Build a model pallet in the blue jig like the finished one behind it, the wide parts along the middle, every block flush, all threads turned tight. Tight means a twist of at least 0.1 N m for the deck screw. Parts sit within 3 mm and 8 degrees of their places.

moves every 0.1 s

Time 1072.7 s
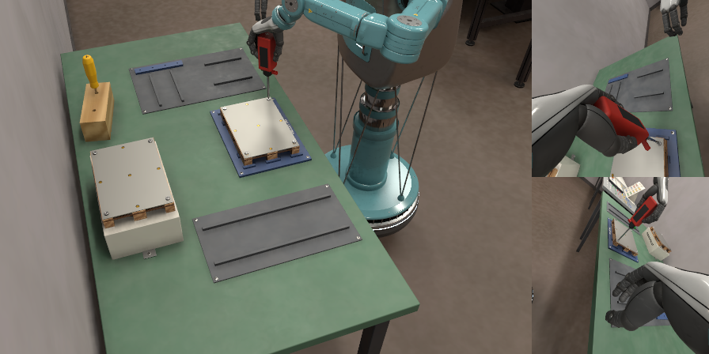C544 R495722675500600500479500402026t515526624i524567626m506567625e516676769 L498705586501600499586499449036t516479624i524429625m507429625e576661531

L500506499
hold
hold
hold
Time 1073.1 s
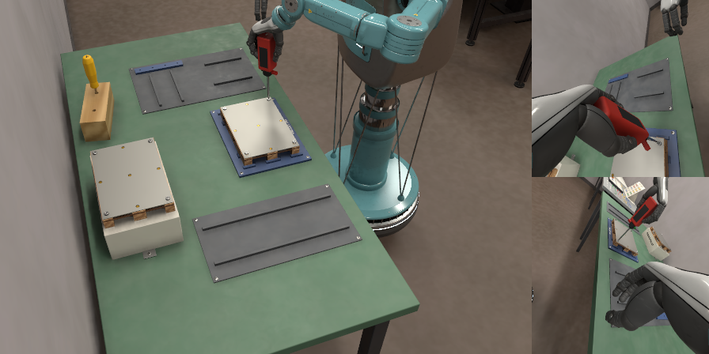C544 R495722675500600500479500402026t515526624i524567626m506567625e516676769 L498706586501600499586499449036t516479624i524429625m507429625e576661531

hold
hold
hold
hold
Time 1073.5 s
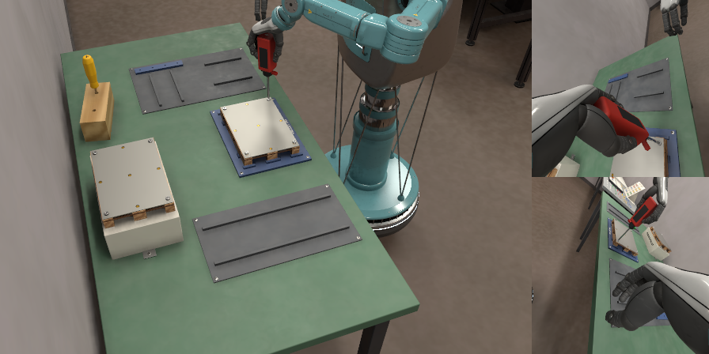C544 R495722675500600500479500402026t515526624i524567626m506567625e516676769 L498706586501600499586498449036t515479624i524429625m507429625e576661531

hold
hold
L501505500
hold
